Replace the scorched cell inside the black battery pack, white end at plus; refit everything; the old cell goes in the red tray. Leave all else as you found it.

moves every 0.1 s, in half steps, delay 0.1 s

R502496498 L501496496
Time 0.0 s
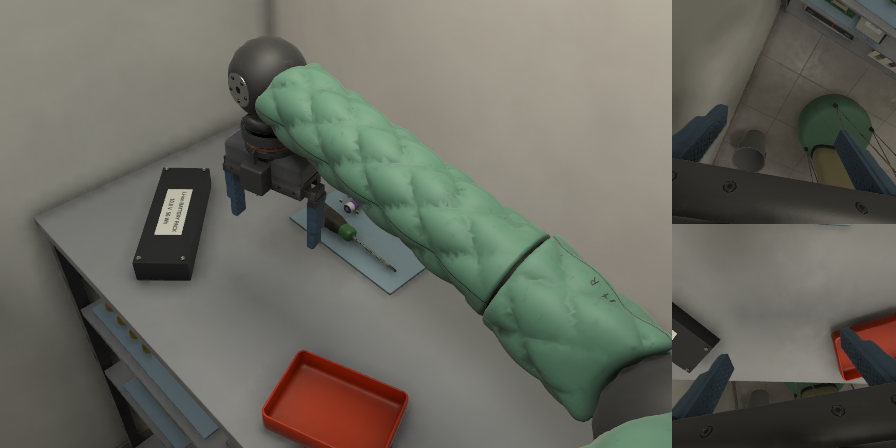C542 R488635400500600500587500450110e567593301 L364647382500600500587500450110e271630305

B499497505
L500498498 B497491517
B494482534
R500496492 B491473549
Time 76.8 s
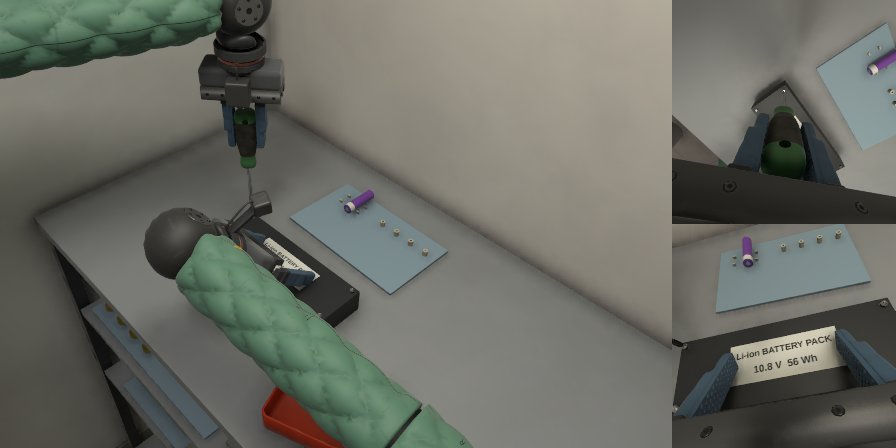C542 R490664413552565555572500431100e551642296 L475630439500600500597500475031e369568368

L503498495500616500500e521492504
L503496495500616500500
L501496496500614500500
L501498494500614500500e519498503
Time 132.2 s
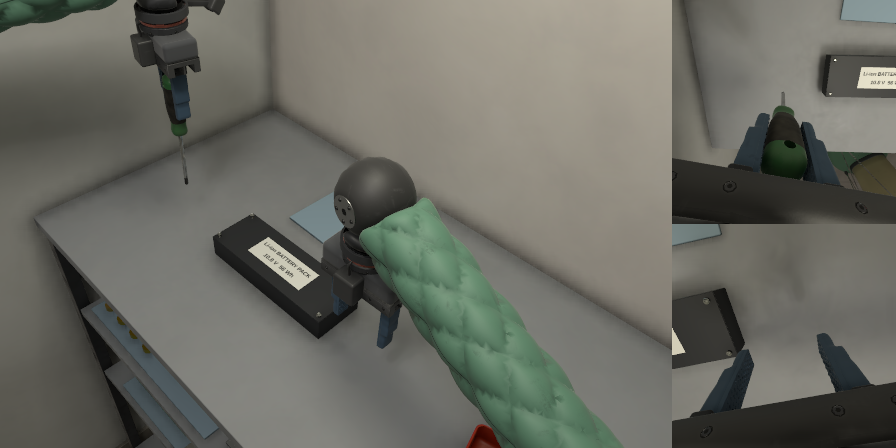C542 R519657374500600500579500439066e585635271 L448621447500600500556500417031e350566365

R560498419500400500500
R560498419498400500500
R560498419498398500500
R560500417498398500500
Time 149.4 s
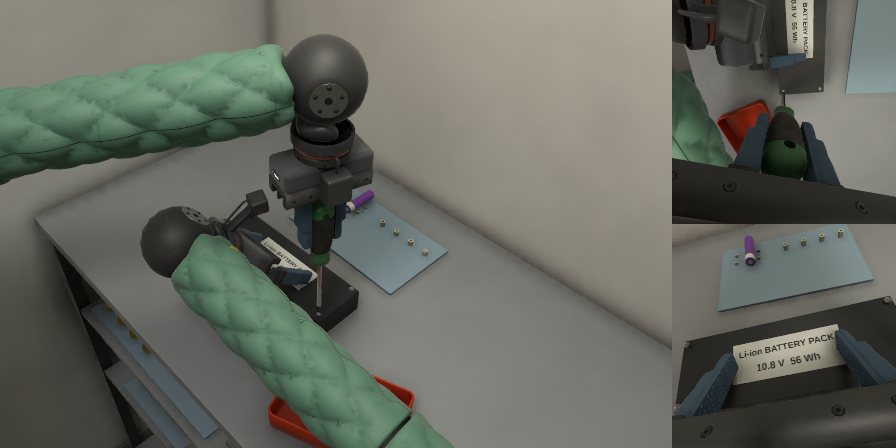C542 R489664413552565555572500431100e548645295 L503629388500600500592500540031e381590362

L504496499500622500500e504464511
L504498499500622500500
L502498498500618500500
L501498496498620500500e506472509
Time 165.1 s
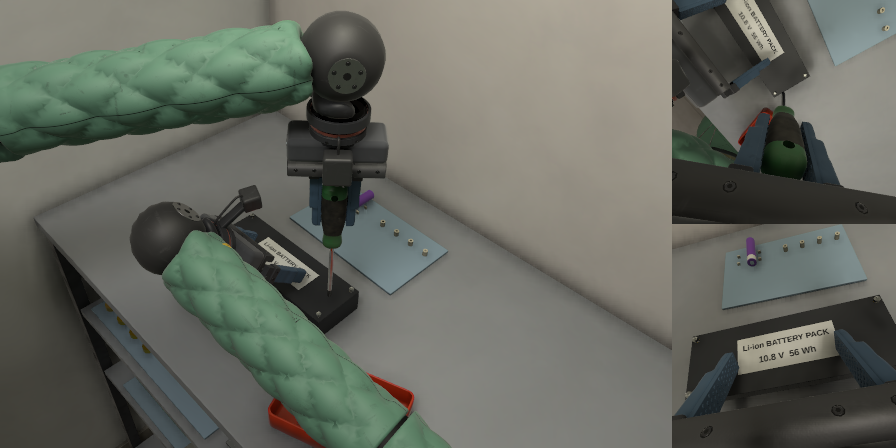C542 R486659410552566555572500431087e547645294 L508625393499600499600501502030e385584364

R492446426505480495469e552492476 L527488523
R525444430509470494500
R554444431513460493500
R567442432515456491500
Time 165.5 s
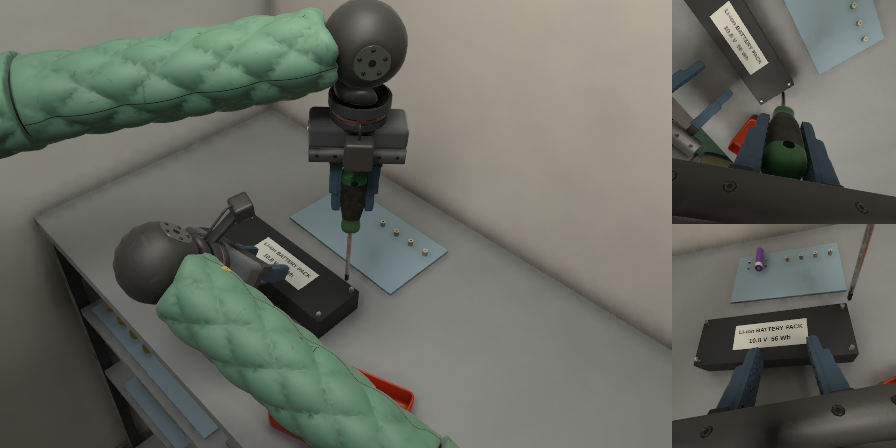C542 R487649396544562565583501444045e558644288 L513623397500600502600500501030e391581365

R571446444520458488500e644442420
R564448459530462486500e628436423
R557452477542468486500e609442420
R548456493552474486500e580458426
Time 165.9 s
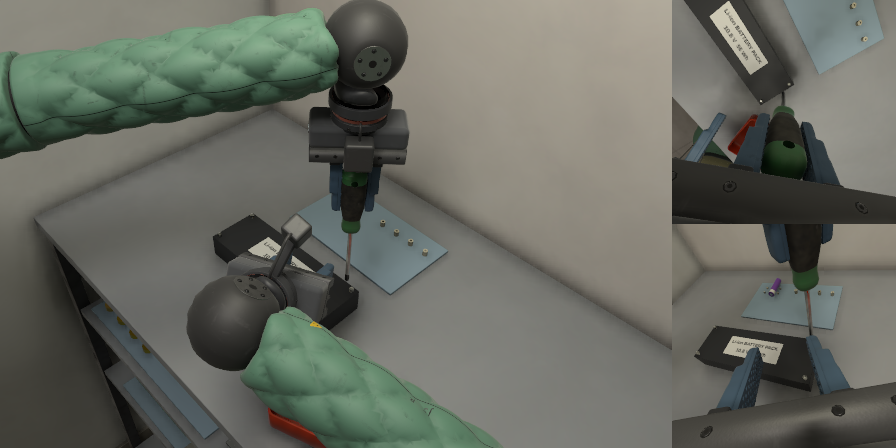C542 R501638386526545585595501470045e586633272 L513623397500600502600500502030e391581365

R542460504554478486500e559468434
R537464511552482486500e543478447
R529472523543486490500e525484469
R521482535527490493500
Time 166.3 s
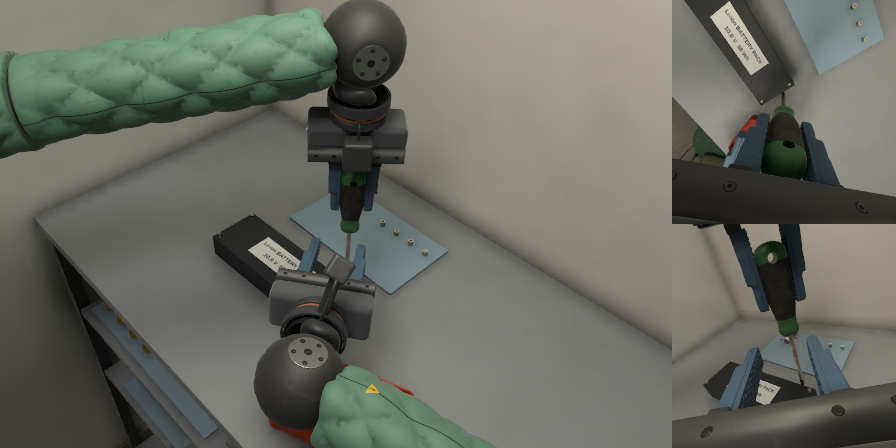C542 R510630387516510598599501484045e600626258 L513623397500600502600500502030e390581365

R515488544514496497500 L498496498
R507494546506498499500
R503496536
R501496524500500500460
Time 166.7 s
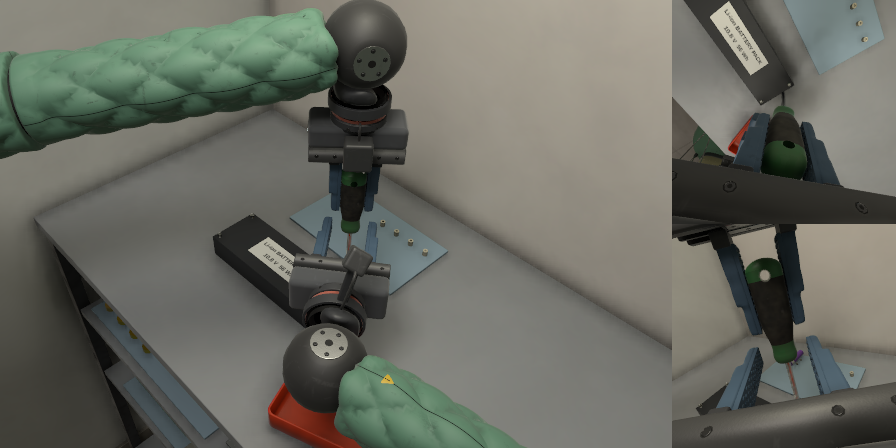C542 R513629396512500599599500488045e601625258 L513623397500600502600500501030e390581365

R498496509500500500460
R498496500500500500460
R500498498500500500469
hold
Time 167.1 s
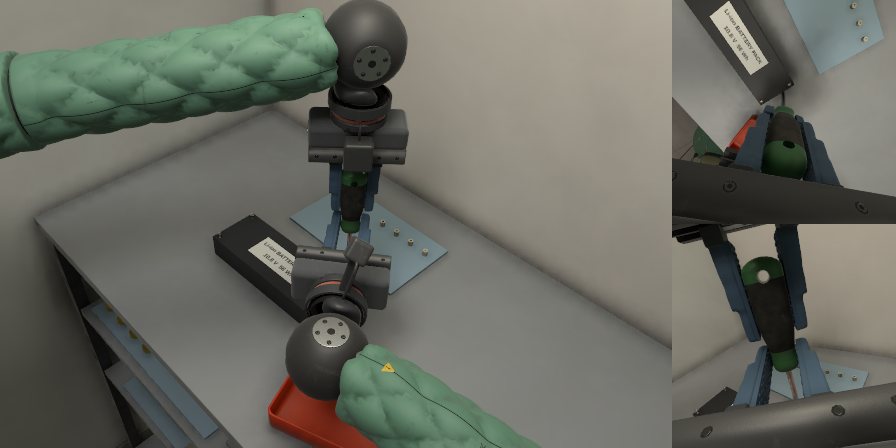C542 R513629398512500599599500488025e600626260 L513623397500600502600500501030e391581365

L498496498500502500500
hold
hold
hold
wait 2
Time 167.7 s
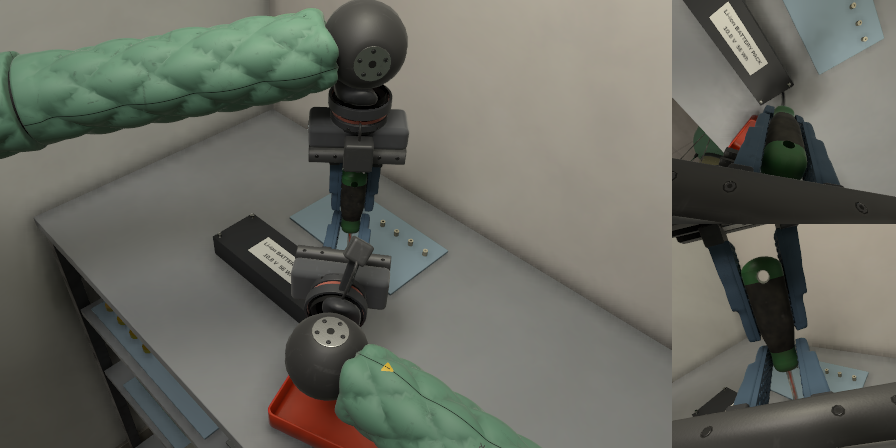C542 R513629398512500599599500488025e600626260 L513623397500600502600500501030e391581365

L495496497500500500522
hold
hold
R498496498
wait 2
L500490498
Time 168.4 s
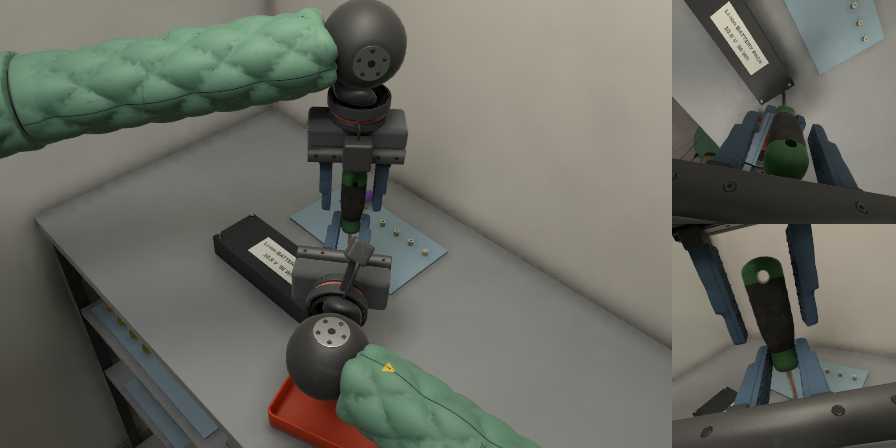C542 R513629398512500599599500488025e600626260 L513623397500600502600500501052e390581365

L500476498
L498452498
L494424499500502500500e512462510
R496498501498498498500 L487412505500510500500e507450513
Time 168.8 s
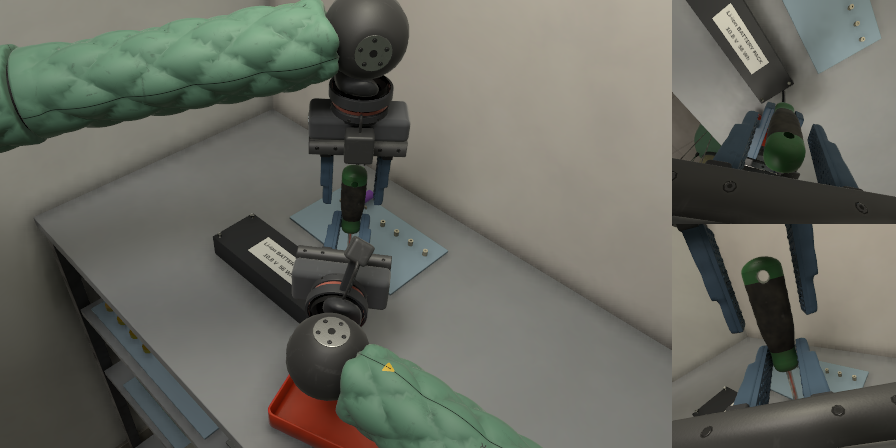C542 R513629399512500599599500488025e600626260 L513619397500600502600500501052e391579365

R496500509491496496500e508482521 L474422515500524500500
R496506523478490492500e517460535 L458446526500538500500
R496516542461482487500e527434554 L440470540500554500500
R496520552448476483500 L434490547498560500500
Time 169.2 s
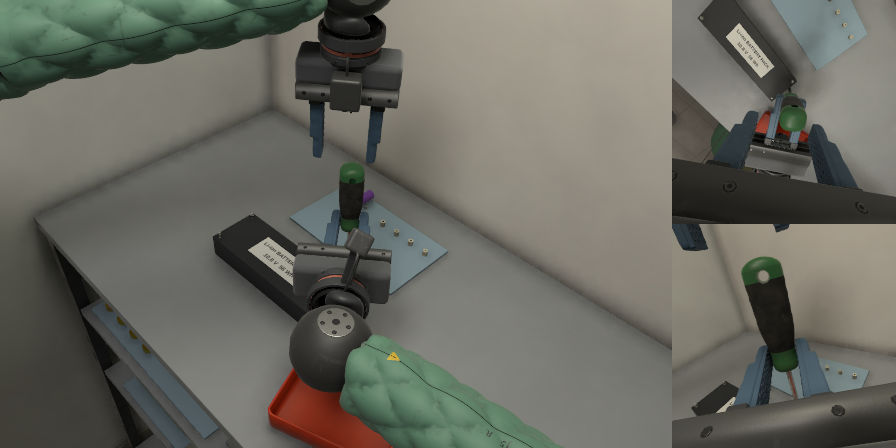C542 R513630401509507599600496491025e602622263 L508604400500600502599500485052e387570368

R496520554444474482500 L434498547498560500500
R496520554444472482500 L437496543498560500500
R497520547444472484500 L438496540500560500500
R500518545444474484500e496400594 L438496540500560500500
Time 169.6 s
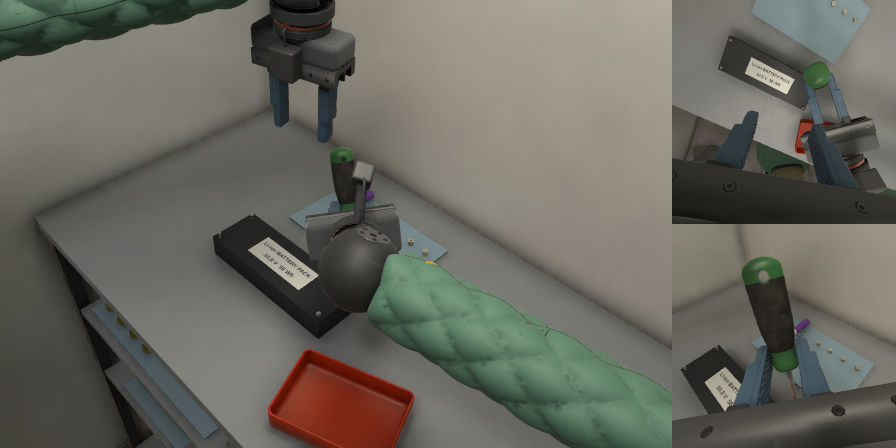C542 R512635412495543590598484512025e607604277 L495603410500600501584500445052e376567369

R501520547442474483500 L435496543500560500500
R499522549439472481500 L433498545500562500500
R497534549439470481500 L432508548500564498500e467492498
R501550549437470481500 L430516548499568496500e465496497
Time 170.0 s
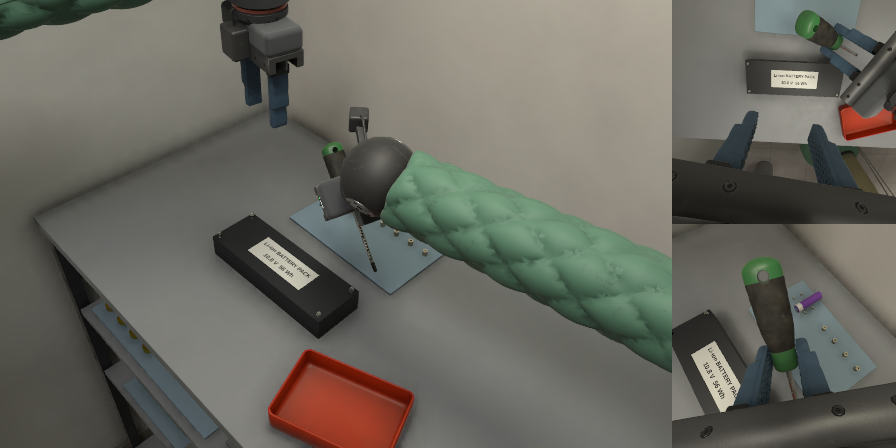C542 R513640423488575565591482537025e605585295 L483603419501600500553500415052e367564368

R501574547435470480500 L430524548499568492500
R502588544439472481500 L433530545498566488500
R501590536450476483500 L434534547498566488500
R501586524463482487500 L433532545500568488500
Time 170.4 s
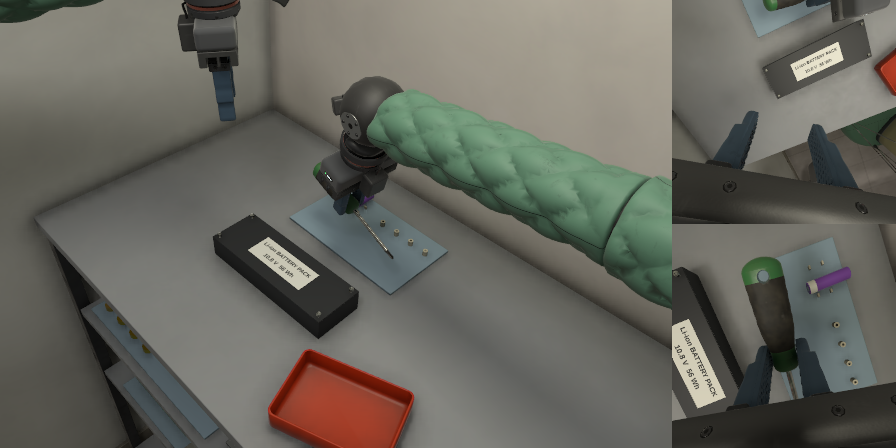C542 R513655434491597524578493562025e588579316 L469609430506600498509497400052e356565367

R500570512478488492500 L433530545500568488500
R500556502 L433532543500568488500e491516496
R501534496498500498500 L436530541498562488500e502514498
R501518496500500500525 L440528538498558490500e508512499
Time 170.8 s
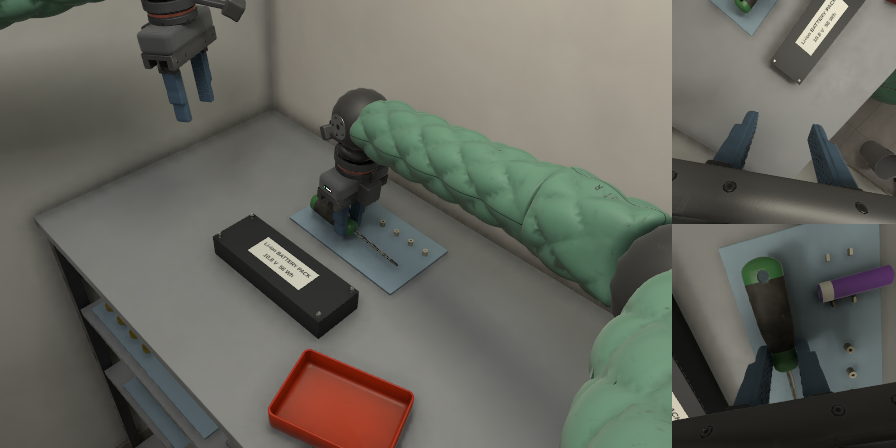C542 R514670438495600505572500569025e575584325 L455616440512599492461497408052e349568364

R498504498500500500500 L455522529499546492500
L468514522501532494500
L484506511501518496500
R500498498
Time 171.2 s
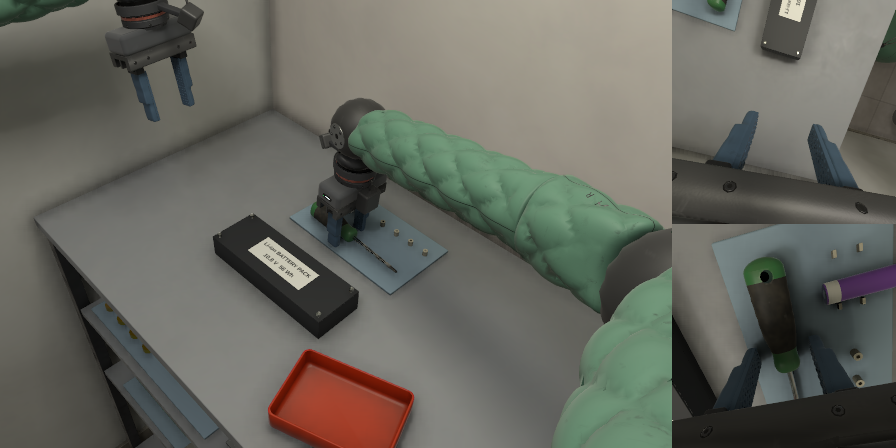C542 R513673438495600504572500569050e573585325 L445621446515598486433500426052e346570363

hold
L499496496
hold
R500496498
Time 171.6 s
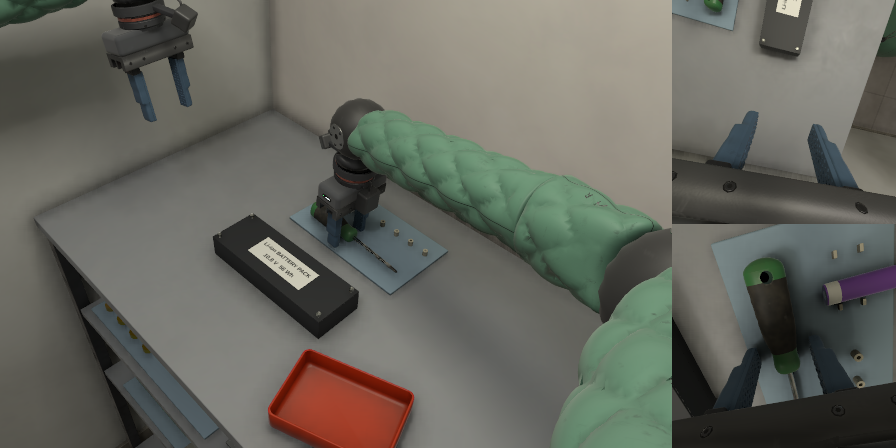C542 R514673438495600504572500569050e573585325 L444622447515598486431501428052e346570363

hold
R502496498 L502498498
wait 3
R500492498
R500486498
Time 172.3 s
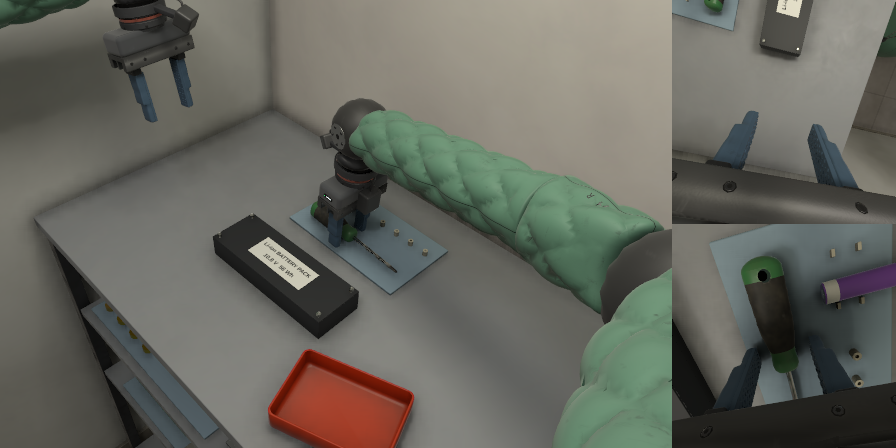C542 R514673438495600504572500569050e573585325 L445622447515598486431501428052e346570363

R500474498
R497464494e488488512
R495452485
R494446469500500500466
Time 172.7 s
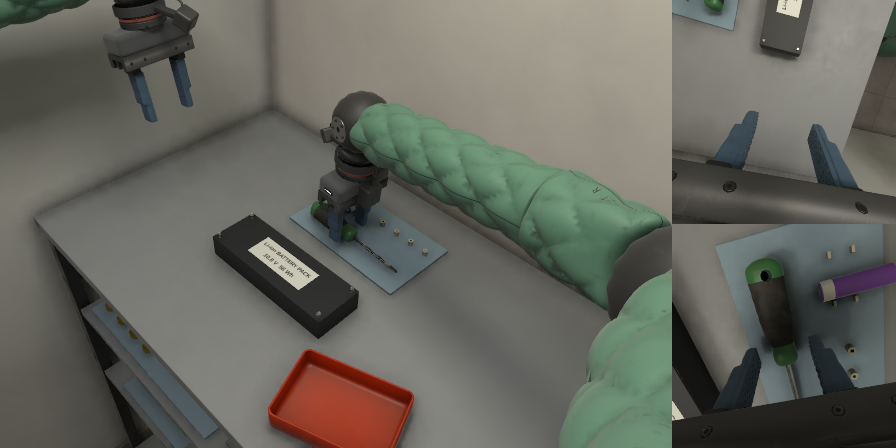C542 R514669437495600504572500569050e575583325 L445622447515598486431501428052e346570363

R487448443500500498500
R480456418498498498500
R476472397497496496500e536494473
R476486384495496497500e535498471
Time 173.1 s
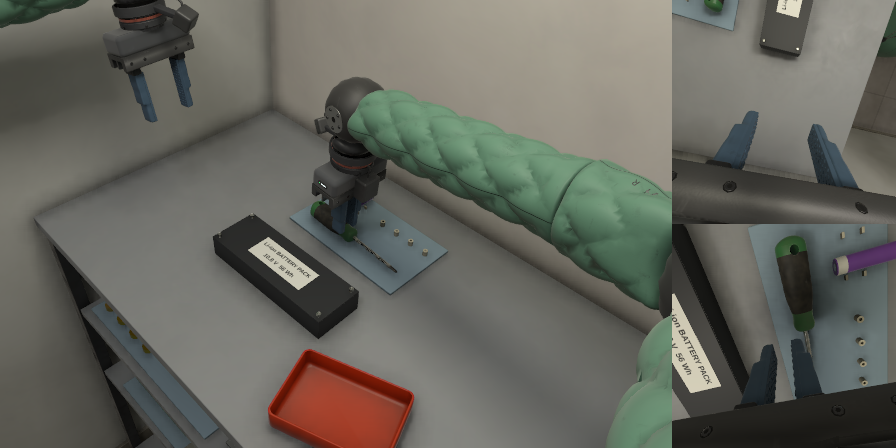C542 R512660427496600504572500569016e583579320 L445622447515598486431501428052e346570363

R473496381495496497500e531500472
R471500381493496497500
R472500387
R475498401495498497500
